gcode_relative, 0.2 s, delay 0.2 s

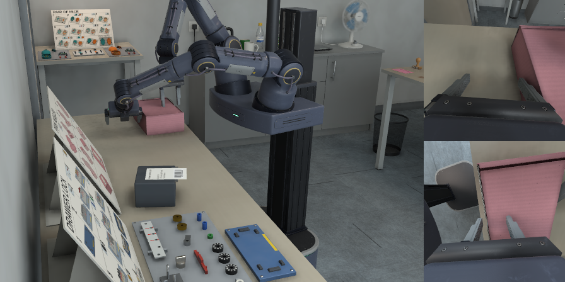R 371 -134 88, -4 1 -100, 98 -18 -4, 53. L 570 -155 40, -21 -68 -71, -96 29 0, 110. Base. Camera 1228 1613 659, -48 -80 -35, -86 51 1

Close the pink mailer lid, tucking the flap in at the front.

T1 G91 G1 X1.0 Y-1.9 Z23.8 A0.0 B0.0 C0.0 S43.7
T2 G91 G1 X8.4 Y24.4 Z34.0
